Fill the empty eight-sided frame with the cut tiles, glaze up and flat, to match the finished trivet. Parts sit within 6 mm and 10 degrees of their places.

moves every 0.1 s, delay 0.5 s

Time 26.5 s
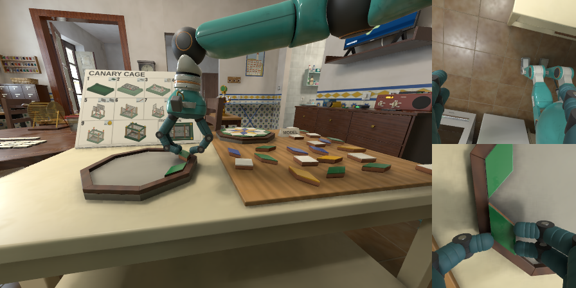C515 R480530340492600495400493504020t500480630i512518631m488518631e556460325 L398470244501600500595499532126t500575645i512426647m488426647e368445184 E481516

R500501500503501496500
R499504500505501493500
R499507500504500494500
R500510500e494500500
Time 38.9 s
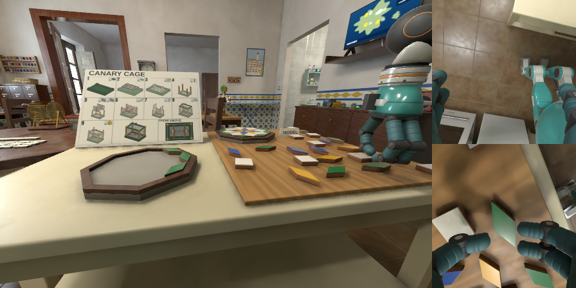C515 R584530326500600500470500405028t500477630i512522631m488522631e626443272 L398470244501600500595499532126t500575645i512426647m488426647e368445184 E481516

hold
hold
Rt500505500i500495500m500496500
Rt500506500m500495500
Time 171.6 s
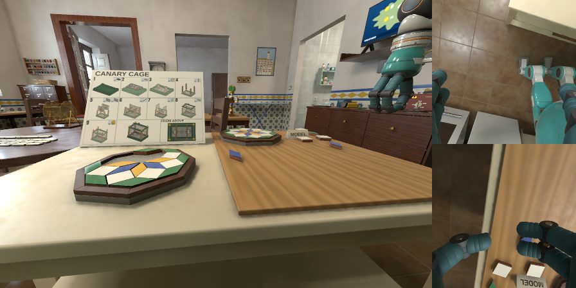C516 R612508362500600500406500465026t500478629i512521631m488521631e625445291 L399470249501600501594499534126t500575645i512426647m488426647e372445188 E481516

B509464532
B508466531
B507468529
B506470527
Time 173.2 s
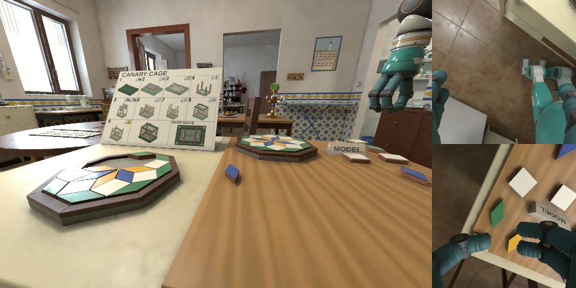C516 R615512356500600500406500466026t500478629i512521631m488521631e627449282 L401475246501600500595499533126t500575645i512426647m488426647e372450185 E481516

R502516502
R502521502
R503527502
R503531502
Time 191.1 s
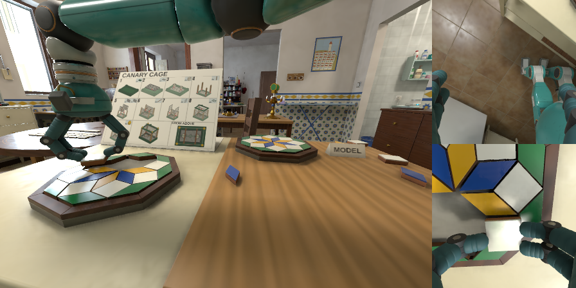C516 R438532328500600500407500464032t500475630i512524631m488524631e511469312 L400474245501600500595499531126t500575645i512426647m488426647e370448185 E481516

R498502500
R499501500
hold
hold
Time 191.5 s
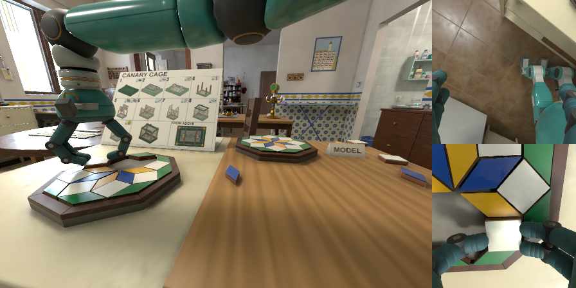C516 R438535328500600500407500464032t500475630i512524631m488524631e511470312 L400474245501600500595499531126t500575645i512426647m488426647e370448185 E481516

Rt500503498i500497499m500498499
Rt500499500i500499500m500499500
Rt500498500i500502500m500502500
Rt500497500i500503500m500503500
Rt500497500i500504500
Ri500502500m500502500
hold
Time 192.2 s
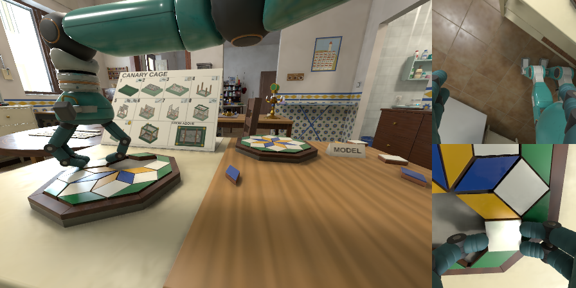C516 R438536328500600500407500464032t500475630i512524631m488524631e510471312 L400474245501600500595499531126t500575645i512426647m488426647e370448185 E481516

hold
R500497500
R501491500
R507488502i500501500m500501500
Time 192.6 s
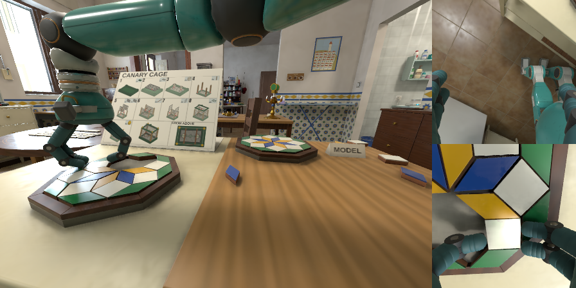C516 R438536328500600500407500464038t500472630i512527631m488527631e510471312 L400474245501600500595499531126t500575645i512426647m488426647e370448185 E481516

R519490505500501500500e520490513
R531495508500502500500e532492519
R540498511500503500500e540495521
R546500513499503500500e546497520
R550500513499502500500
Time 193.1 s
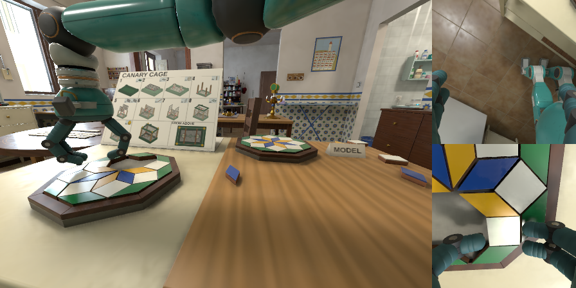C516 R439533328500600500407500464038t500472630i512527631m488527631e512469312 L400474245501600500595499531126t500575645i512426647m488426647e370448185 E481516

R552500514500502499500
R552500514500503499500
R553500515500503500500
R553500515499503500500e549497503
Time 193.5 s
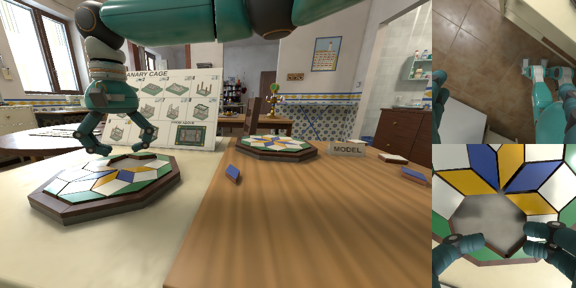C516 R455531332499600500405500468039t500471630i512528631m488528631e529466321 L400473245501600500595499531126t500575645i512426647m488426647e370448185 E481516

R553500514499503500500e549494499
R552500514500503499500e547495496
R552500514500503499500e546496493
R552501514e543497491
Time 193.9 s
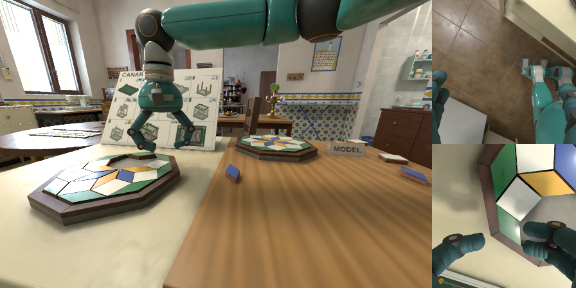C516 R478531338499600501404500471039t500471630i512528631m488528631e551466325 L400473245501600501595499531126t500575645i512426647m488426647e370448185 E481516

R552500515500503500500e543496488
R552500515500503500500e540494486
R552500514500503500500
R553500514500503500500
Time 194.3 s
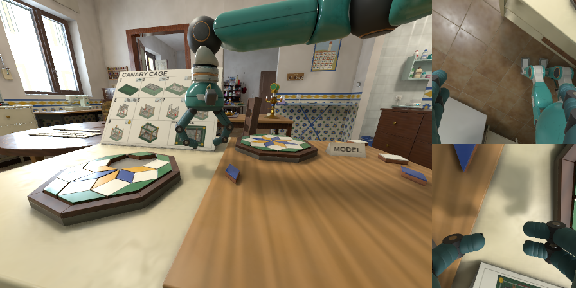C516 R498531343500600500403500475039t500471630i512528631m488528631e567464325 L400473245501600500595499531126t500575645i512426647m488426647e370448185 E481516

R552500514500503500500
R552500515500503499500
R552501514500503499500
R552500514500502500500
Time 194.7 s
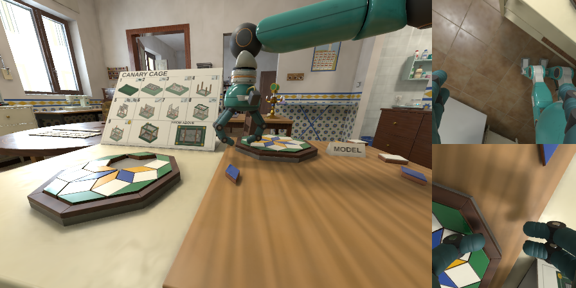C516 R523531350500600500402500479039t500471630i512528631m488528631e590462318 L400473245501600500595499531126t500575645i512426647m488426647e370448185 E481516

R553500514500502500500
R553500515500503500500e518493483
R552500515500503500500e514493486
R552500514500503500500
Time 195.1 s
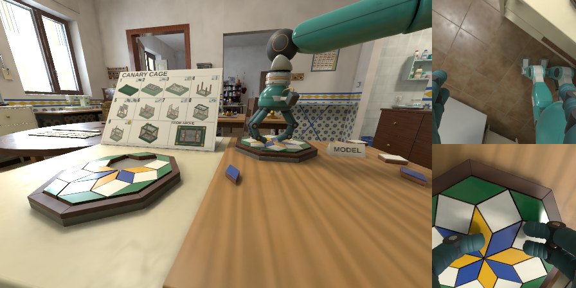C516 R543531355500600500401500483039t500471630i512528631m488528631e601461312 L400473245501600500595499531126t500575645i512426647m488426647e370448185 E481516

R552500514501503499500
R552500515501503499500
R552500515500503500500
R553501514500503500500
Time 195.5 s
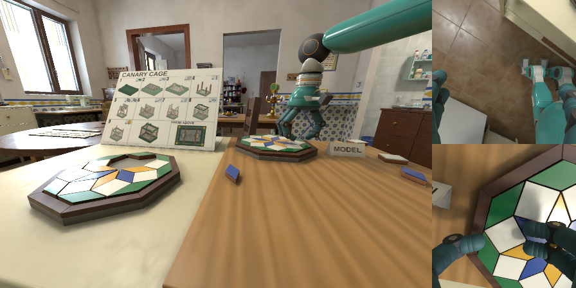C516 R569530363499600500401499488039t500471630i512528631m488528631e612457303 L400472246501600500595499531126t500575645i512426647m488426647e370447186 E481516

R551501514
R548501513500502500500
R544502512500503500500
R536502510500503499500e493504506
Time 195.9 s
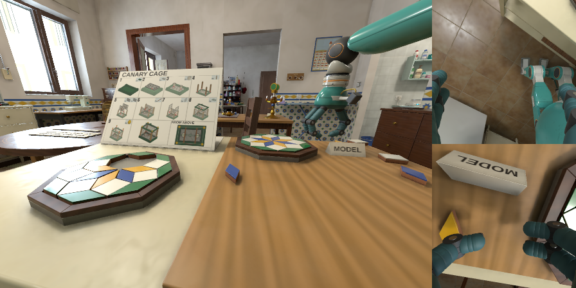C516 R591532371500600500400500491039t500471630i512528631m488528631e616459302 L401475246501600501595499533126t500575645i512426647m488426647e372450185 E481516

R528503508501503499500
R520504506
R513505503500501499500
hold
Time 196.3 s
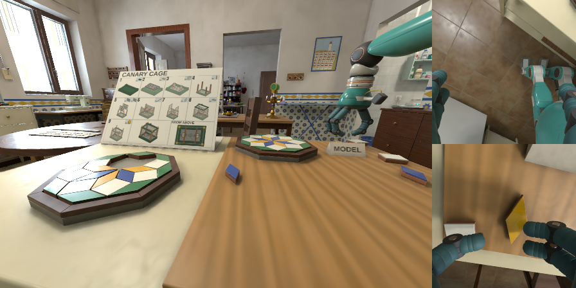C516 R612533377499600499400499494039t500471630i512528631m488528631e615462303 L401475246501600500595499533126t500575645i512426647m488426647e372450185 E481516

hold
hold
R500504500
R501509500500501500500
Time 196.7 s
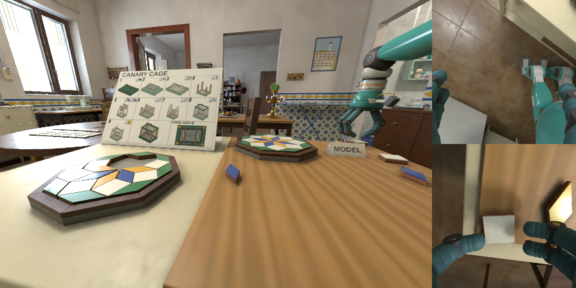C516 R622533375500600500400500498039t500471630i512528631m488528631e613463302 L400473245501600500595499531126t500575645i512426647m488426647e370448185 E481516

R500511500
R500509500
hold
hold
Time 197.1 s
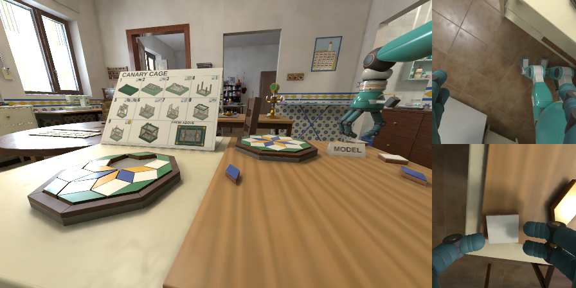C516 R622533376500600500400500499039t500471630i512528631m488528631e612463303 L400473245501600500595499531126t500575645i512426647m488426647e370448185 E481516

Rt500505500i500495500m500496500
Rt500506500m500495500
Ri500495500m500495500
Rt500498500i500499500m500495500
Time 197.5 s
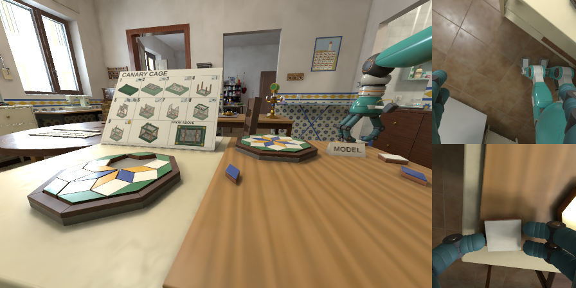C516 R623537375500600500400500499039t500471630i512528631m488528631e612464303 L400473245501600500595499531126t500575645i512426647m488426647e370448185 E481516

Rt500499499i500498499m500499499
Rt500502498i500497499m500498499
R500500500
R500494500t500504499i500497499m500497499
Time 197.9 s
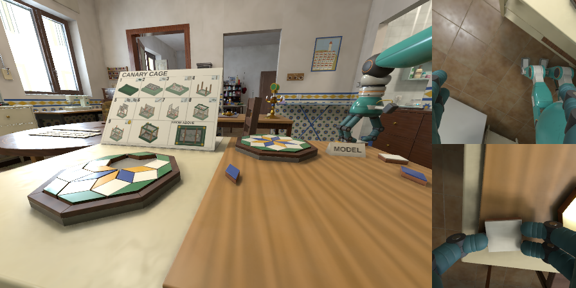C516 R623537376500600500400500499032t500475630i512525631m488524631e612464303 L400473245501600500595499531126t500575645i512426647m488426647e370448185 E481516

R499487499i500496499
R492481498m500496499
R484479496500502500500t500505498i500495499
R471484493500503500500t500506497i500495498m500495498
R459490490500503500500
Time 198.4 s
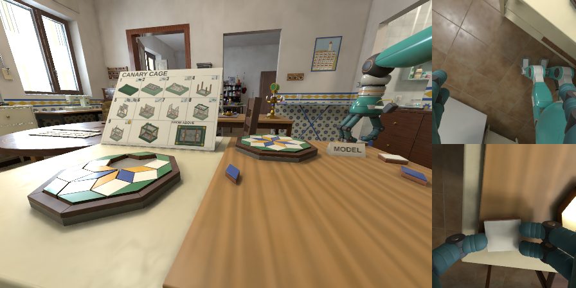C516 R622536375500600500400500499032t500474629i512523631m488523631e612464303 L400473245501600500595499531126t500575645i512426647m488426647e370448185 E481516

R451495488500503500500
R447498488499504501500
R445500488499504501500e497495501
R445500487500503501500e494495506
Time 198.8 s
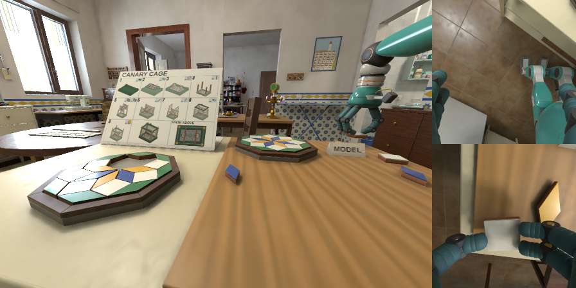C516 R615528374500600500400500502032t500474630i512523631m488523631e614459300 L400473245501600500595499531126t500575645i512426647m488426647e370448185 E481516

R445500487500503500500
R446500487499504500500
R446499488499504501500
R446500488500504501500
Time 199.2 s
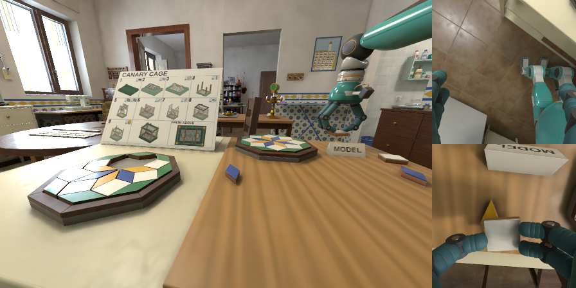C516 R593527369500600500400500507032t500474630i512523631m488523631e615457299 L400473245501600500595499531126t500575645i512426647m488426647e370448185 E481516

R445500487500503500500
R446500487499503500500e478503518
R446500488499504501500e475502519
R446500488500504501500e473503519
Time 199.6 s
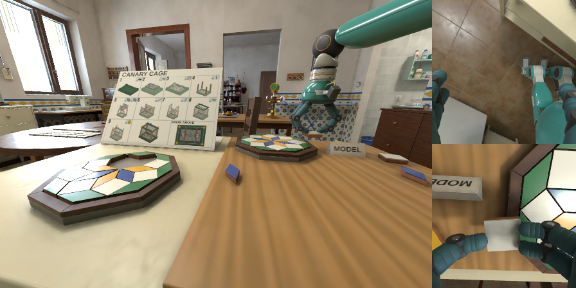C516 R570526365500600500400500509032t500474630i512523631m488523631e611455303 L400472242501600500594499533126t500575645i512426647m488426647e371447182 E481516

R446500487500503500500e470504519
R447500487500503500500e466503519
R446499488500503500500
R446500488500504501500
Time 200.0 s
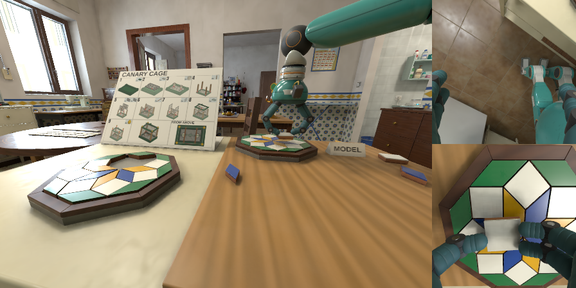C516 R548529362500600500401500515032t500474630i512523631m488523631e605460312 L401475246501600500595499533126t500575645i512426647m488426647e372450185 E481516

R445500487500504501500
R446500487500503500500
R446499488500503500500e455502510
R445499488500504500500e453500507
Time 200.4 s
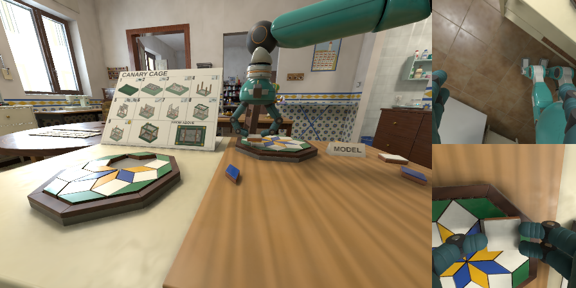C516 R522527354500600500402500522032t500474630i512523631m488523631e588460319 L400473245501600500595499531126t500575645i512426647m488426647e370448185 E481516

R445500487500504500500e451501504
R446500487500503501500e451502501
R446500488500503501500
R446501488500504500500
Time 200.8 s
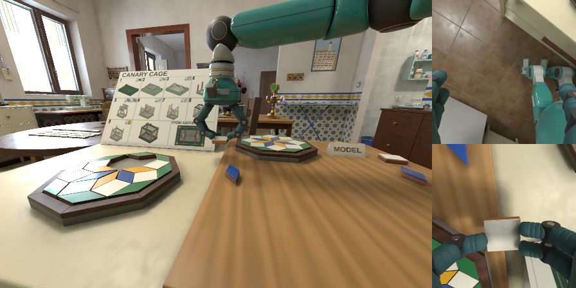C516 R499527348500600500404500527032t500474630i512523631m488523631e569462324 L400473245501600500595499531126t500575645i512426647m488426647e370448185 E481516

R448501488500504500500
R451502488500503501500
R459504491500503501500
R467506493500503500500
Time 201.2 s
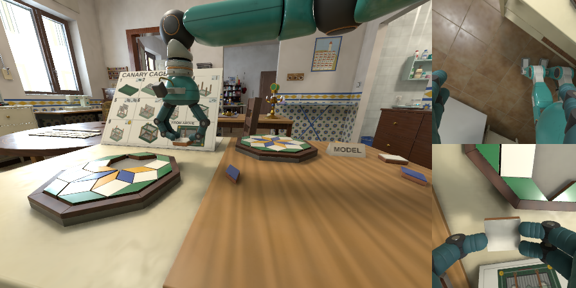C516 R475527343500600500405500532032t500474630i512523631m488523631e547463325 L400473245501600500595499531126t500575645i512426647m488426647e370448185 E481516

R477508495501503500500
R486509497
R494506499500501501500
hold
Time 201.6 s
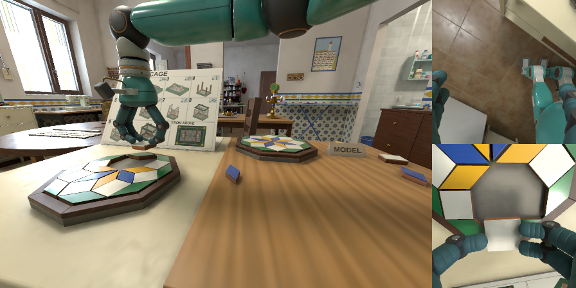C516 R454528339500600500407500537032t500474630i512523631m488523631e526466320 L400473245501600500595499531126t500575645i512426647m488426647e370448185 E481516

R500500500
hold
hold
R501502499e500497501
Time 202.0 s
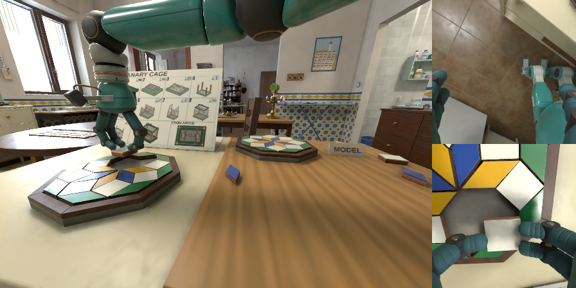C516 R447532337500600500408500540032t500474630i512523631m488523631e519468317 L400473245501600500595499531126t500575645i512426647m488426647e370448185 E481516

R501504498
R501506499500501500500
R501508500
R500508501
R499505501
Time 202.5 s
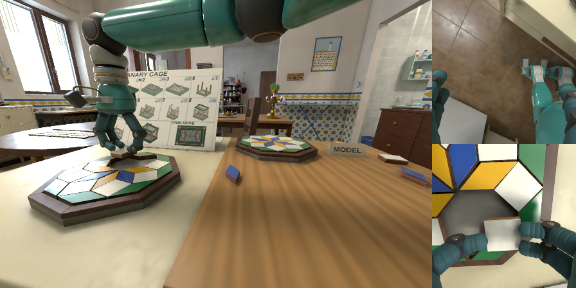C516 R447532337499600500408499540032t500474630i512523631m488523631e519468317 L400473245501600500595499531126t500575645i512426647m488426647e370448185 E481516

R499502501
hold
hold
Rt500505498i500496498m500496499
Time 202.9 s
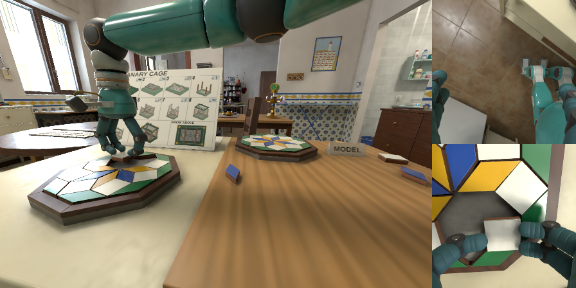C516 R446534335499600500408500539032t500474630i512523631m488523631e518468317 L400472242501600500594499533126t500575645i512426647m488426647e371447182 E481516

Rt500502500i500499500m500499500
Rt500499500i500501500m500501500
Rt500497500i500502500m500502500
Rt500496500i500504500m500504500
Rt500498500
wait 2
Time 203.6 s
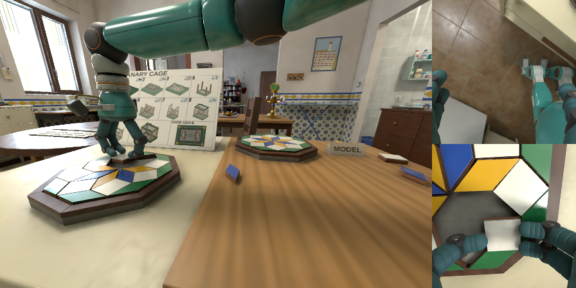C516 R445534335500600500408500539032t500474630i512523631m488523631e518468317 L400472242501600500594499533126t500575645i512426647m488426647e371447182 E481516

R500499500
R501493500
R503488500t500506500i500495500m500495500
R511489497500499500500t500504499i500498499m500498499
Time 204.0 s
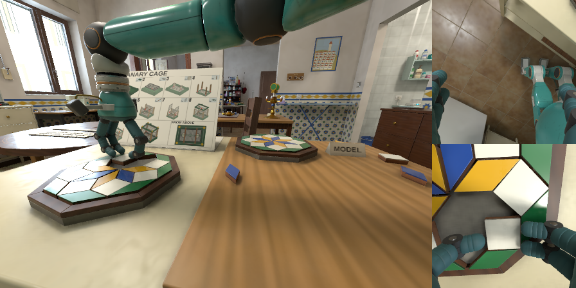C516 R445534335500600500408500539038t500471630i512526631m488526631e518468317 L400472242501600500594499533126t500575645i512426647m488426647e371447182 E481516

R522493494t500506498i500497498m500497498
R532497493500499499500t500500499i500499499m500499499
R539498491500498499500t500501500i500498500m500498500
R543499489t500502499i500497499m500497499e545493512
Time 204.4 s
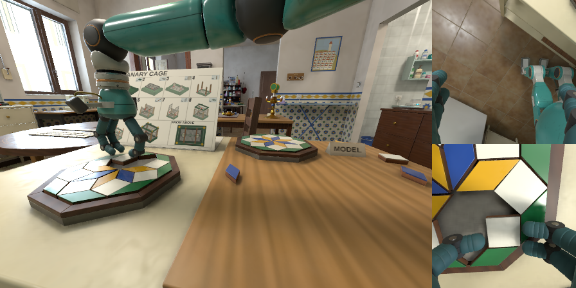C516 R446532335500600500408500539037t500472630i512526631m488526631e518467317 L400472242501600500594499533126t500575645i512426647m488426647e371447182 E481516

R546500489499498500500t500501501i500498501m500498501e548494510
R547501489499498500500t500501500i500499500e547494506
R548501489500498500500t500498501i500501501m500501501
R547499489500498500500t500500501i500500501m500500501
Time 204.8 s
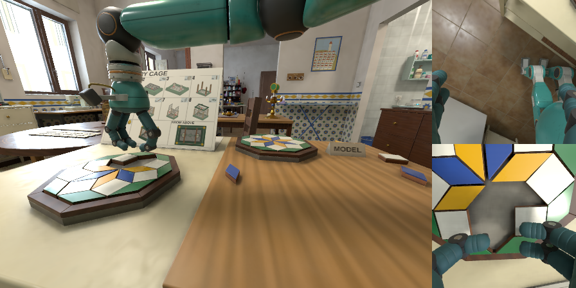C516 R458530332500600501407500537030t500476629i512523630m488523630e532465323 L400472242501600500594499533126t500575645i512426647m488426647e371447182 E481516

R547503488499498499500
R544500489
R542501490500498499500
R536502491
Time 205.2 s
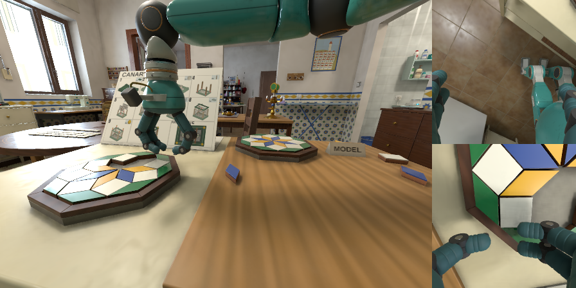C516 R479529328499600501406499535027t500477629i512522630m488522631e553462326 L400472242501600501594499533126t500575645i512426647m488426647e371446182 E481516

R529503493499498499500m500500499
R521504495499498500500
R514505497
R507503498
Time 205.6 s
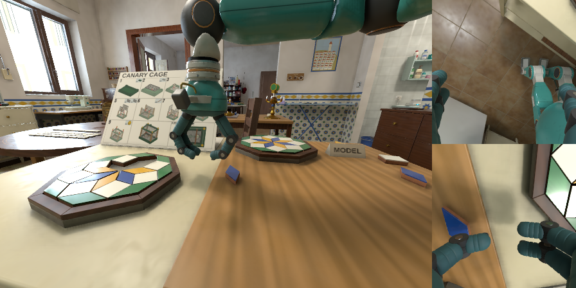C516 R500531324500600501406499534027t500477630i512522631m488522631e574463323 L400474245501600500595499531126t500575645i512426647m488426647e370448185 E481516

hold
hold
hold
R499505500
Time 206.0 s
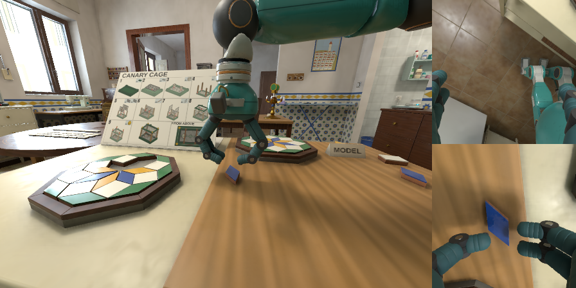C516 R509533321499600500405499532027t500477630i512522631m488522630e584463320 L400474245501600500595499531126t500575645i512426647m488426647e370448185 E481516

R499510500500501500500
R500511500e497502501
R500508501
R499504501
hold
